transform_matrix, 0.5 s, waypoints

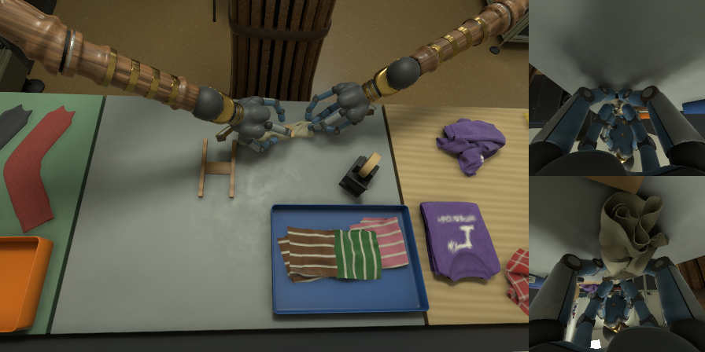R 358 -17 37, -20 69 -70, -82 28 50, 49, tips 0 -34 179, 34 5 178, 0 35 178, -33 0 179. L 323 108 29, 12 -68 -72, 62 62 -49, 25, tips 0 17 179, 17 0 179, 0 -27 179, -28 0 179. Base. Camera 824 -112 800, -37 7 -93, 1 100 7
right matrix: -0.538 -0.819 -0.198 0.358 -0.673 0.277 0.686 -0.017 -0.507 0.502 -0.701 0.037; gripper: 0.049; thumb: 0.000 -0.034 0.179; index: 0.034 0.005 0.178; middle: 0.000 0.035 0.178; ring: -0.033 0.000 0.179
left matrix: -0.778 0.618 0.115 0.323 0.388 0.617 -0.685 0.108 -0.494 -0.488 -0.719 0.029; gripper: 0.025; thumb: 0.000 0.017 0.179; index: 0.017 0.000 0.179; middle: 0.000 -0.027 0.179; ring: -0.028 0.000 0.179
base: 0.000 0.000 0.000

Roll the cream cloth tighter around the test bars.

right matrix: -0.537 -0.820 -0.196 0.358 -0.672 0.276 0.687 -0.017 -0.509 0.501 -0.700 0.036; thumb: 0.000 -0.033 0.178; index: 0.034 0.000 0.178; middle: 0.000 0.034 0.178; ring: -0.032 0.000 0.178
left matrix: -0.777 0.618 0.116 0.328 0.389 0.617 -0.684 0.093 -0.495 -0.486 -0.720 0.026; middle: 0.000 -0.028 0.179
